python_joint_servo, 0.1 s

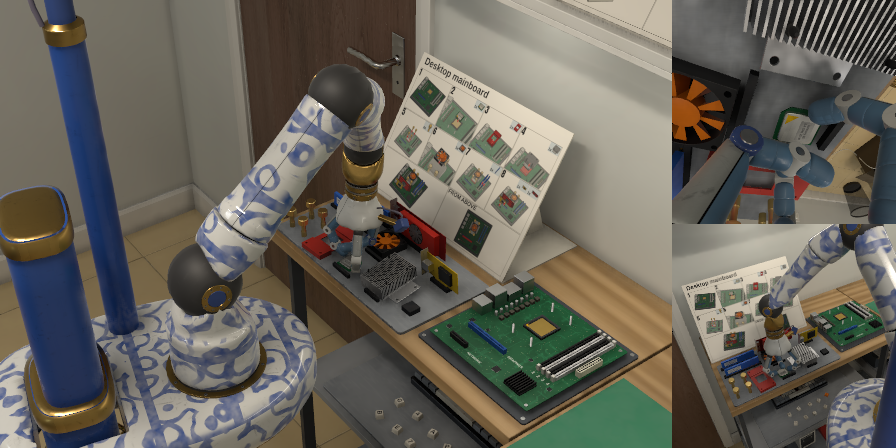R joints -5 42 39 110 -33 44 -123, 396 250 8, -8 -1 -100, -99 -10 8, 42, tips 0 29 103, 25 15 132, -25 15 132. Torso joints 537. Base. Camera -156 -1246 1212, 27 77 -57, 94 -35 -4
arm.servo_j([-0.082, 0.727, 0.682, 1.925, -0.571, 0.776, -2.148])
arm.gripper.move(0.042)
arm.move_thumb(0.000, 0.029, 0.103)
arm.move_index(0.025, 0.015, 0.132)
arm.move_middle(-0.025, 0.015, 0.132)
torso.move(0.537)
base.move(0.000, 0.000, 0.000)

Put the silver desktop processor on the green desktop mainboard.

arm.servo_j([-0.084, 0.729, 0.680, 1.926, -0.574, 0.773, -2.147])
arm.move_index(0.025, 0.015, 0.133)
